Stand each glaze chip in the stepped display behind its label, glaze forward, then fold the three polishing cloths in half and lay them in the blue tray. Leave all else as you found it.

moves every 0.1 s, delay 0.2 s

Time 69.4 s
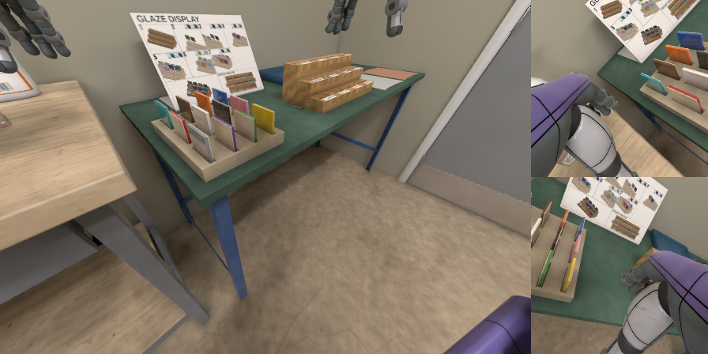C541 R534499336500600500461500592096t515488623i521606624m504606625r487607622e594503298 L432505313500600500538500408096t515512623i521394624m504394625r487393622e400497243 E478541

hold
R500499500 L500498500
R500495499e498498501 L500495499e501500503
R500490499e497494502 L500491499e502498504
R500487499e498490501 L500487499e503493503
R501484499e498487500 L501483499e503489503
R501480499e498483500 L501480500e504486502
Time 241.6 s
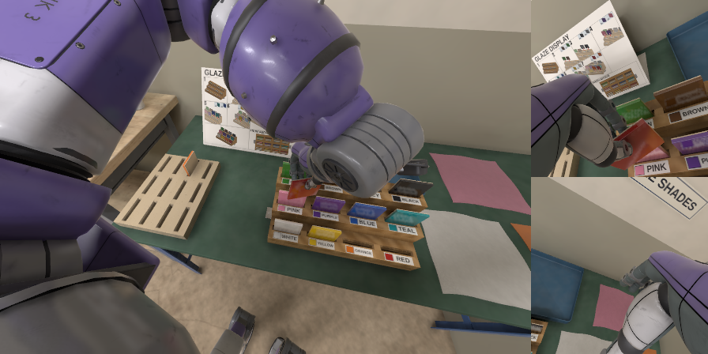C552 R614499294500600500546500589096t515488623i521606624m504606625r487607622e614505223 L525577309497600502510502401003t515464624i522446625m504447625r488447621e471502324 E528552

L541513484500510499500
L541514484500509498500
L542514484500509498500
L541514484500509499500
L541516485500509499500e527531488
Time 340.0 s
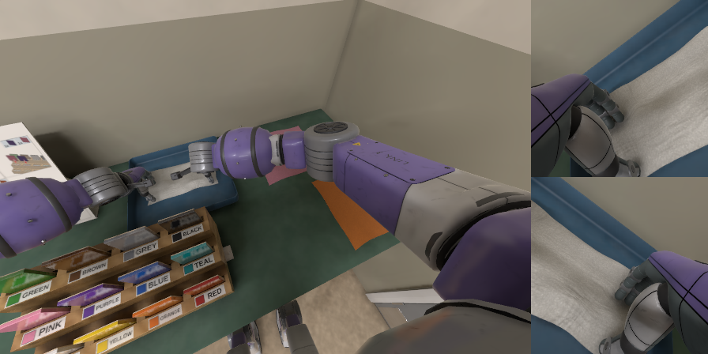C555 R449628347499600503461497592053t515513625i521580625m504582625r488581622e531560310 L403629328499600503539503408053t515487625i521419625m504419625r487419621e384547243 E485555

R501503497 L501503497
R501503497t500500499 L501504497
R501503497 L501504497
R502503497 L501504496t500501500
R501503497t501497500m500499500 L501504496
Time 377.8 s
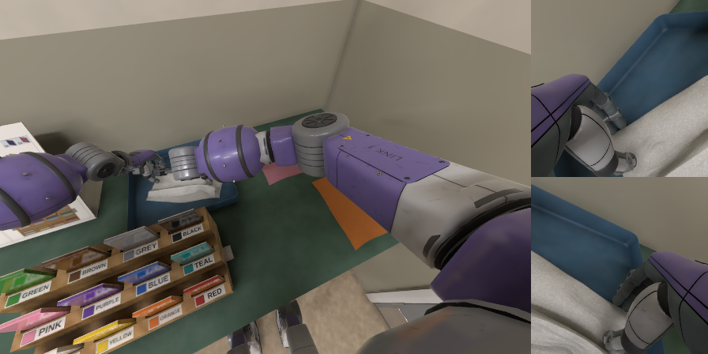C555 R452625342500600502500498600033t515522624i521571625m504571626r488572621e525557310 L406625342500600501500501400033t515477624i521429625m504429625r487428622e388548251 E485555

R500500500
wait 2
R500502500 L500502500
R500504500 L500504500
R500505500 L500504500
R500504500 L499504500
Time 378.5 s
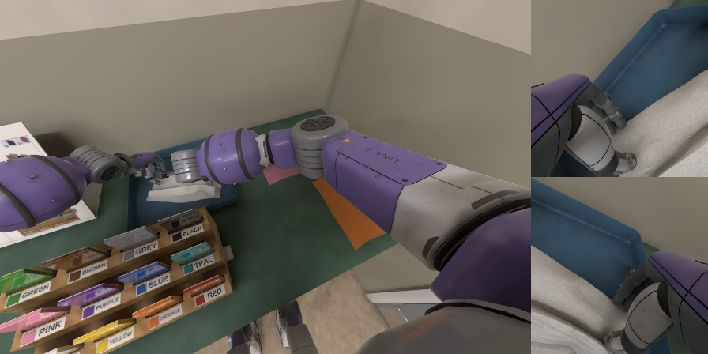C555 R452627342500600502500498600033t515522624i521571625m504571626r488572621e525558309 L406627342500600501500501400033t515477624i521429625m504429625r487428622e388548251 E485555

R500504500 L499504500
R500505500 L500505500
R500505500 L500505500
R500506500t501501501 L500506499
hold
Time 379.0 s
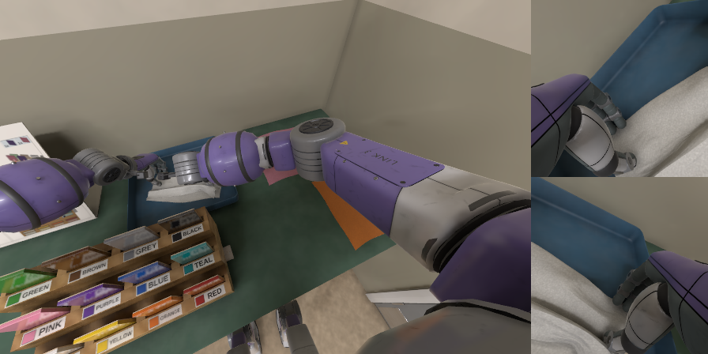C555 R452629342500600502500498600034t514522624i521571625m504571625r488572621e524558309 L406629342500600501500501400033t515477624i521429625m504429625r487428622e389550252 E485555

R501505500
R501505500 Lt501501500
Rt502500500m500501500
L499505500t501501500
R500504500
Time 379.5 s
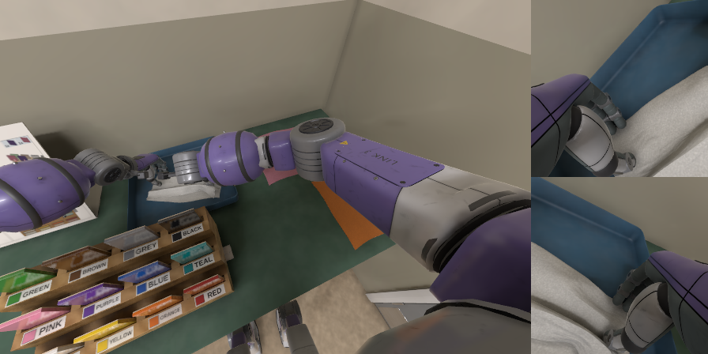C555 R452629342500600502500498600033t514523624i521571625m504571625r488572621e524558309 L406629342500600501500501400033t515477624i521429625m504429625r487428622e389550252 E485555

Rt502499500 Lt501501501m500499501
Lt501501501
hold
Rt502499501 L500505499
hold
Rt501501501i500497500m500497500r500498500 Lt501498500i500502500m500502500r500504500
Rt501505500i500495500m500495500r500495500 Lt501495500i500504500m500505500r500506500
Rm500495500 Lr500506500
Rt501506500i500495500m500495500r500495500 Lt501495500i500504500m500505500r500506500
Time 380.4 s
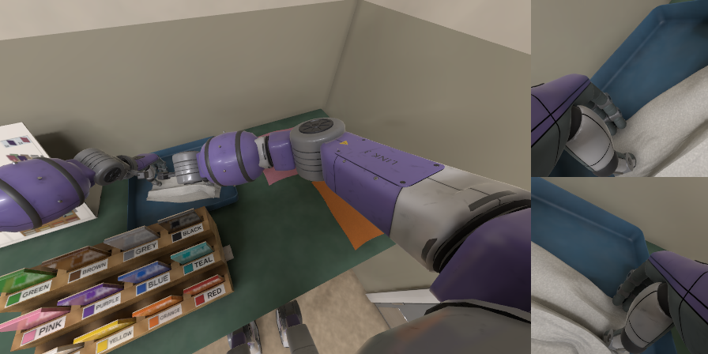C555 R452629342500600502500498600031t514523625i521570625m504570625r488571621e524558309 L406629342500600501500501400032t514477624i521430625m504430625r487430622e389550252 E485555

R501505501t500505500i500495500m500495500r500495500 Lt501495500i500504500m500505500r500506500
Rt500505500i500495500m500495500r500495500 L499505500t501495500i500504500m500505500r500506500
Rt500506500i500495500m500495500r500495500 Lt501494500i500504500m500505500r500506500
Rt500506500i500495500m500494500r500495500 Lt500494500i500504500m500505500r500506500
Rt501507500i500495500m500494500r500495500 Lt500493500i500504500m500506500r500506500
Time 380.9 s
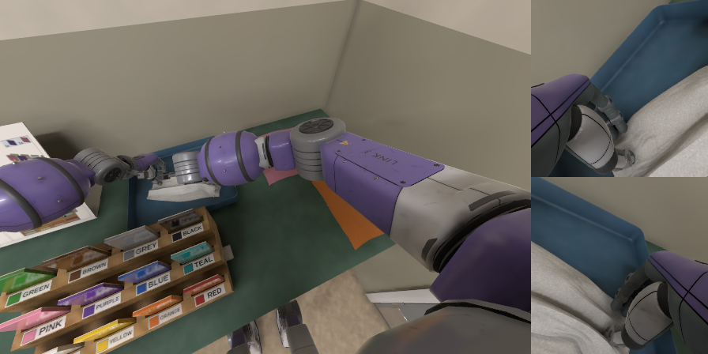C555 R452629342500600502500498600019t515528625i521562625m504563626r488563621e524558309 L406629342500600501500501400021t515473625i521436625m504437625r487440622e389550252 E485555

Rt501501500i500494500m500494500r500495500 Lt500493499i500505500m500506499r501506499
R500505501t501499499i500494499m500494499r500495500 Lt500492499i500505500m500506500r501506499
Ri500494499m500494499r500495500 Lt500493499i500505500m500505500r500506500
R501504500i500494500m500494500r500495500 Li500505500m500504500
Rm500495500r500495500 Lt500494500i500505500m500505500r500503500
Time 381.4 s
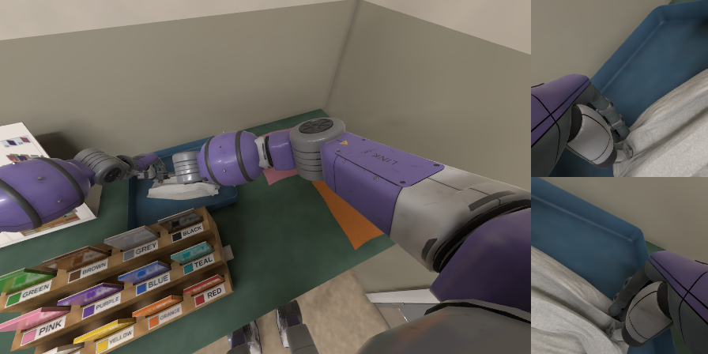C555 R452629342500600502500498600008t514531625i521554625m504554625r488555622e524558309 L406629343500600501500501400006t515466625i521443625m504445625r488449621e389550252 E485555

R500504500i500496499m500495500r500495500 Lt501494500i500506500m500505500
R500505500t500504499i500499499m500499499r500496500 Lt501499500i500507499m500505500
Rt501510498i500497499m500499499 Lt501495499i500505499m500502500
Rt502515496i499494498m500498498 Lt501488496i500507497m500503498
Rt502515496 Lt502481495i499508497m500504498
